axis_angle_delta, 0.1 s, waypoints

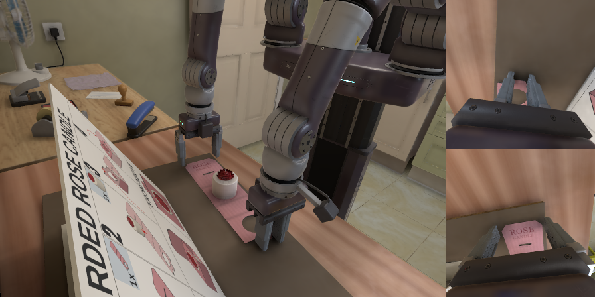R 430 -159 39, 0 0 -100, -96 27 0, 92. L 511 136 29, -1 0 -100, 96 -27 -1, 28. Base. Camera 849 313 434, -64 -58 -51, -70 72 5

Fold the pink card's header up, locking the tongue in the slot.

right position: 0.0 0.1 0.0; rotation: 0.99 -0.15 -0.03 0.9
left position: -0.1 0.0 0.0; rotation: 0.22 0.50 0.84 0.1; gripper: 2.5
base: 0.0 0.0 0.0
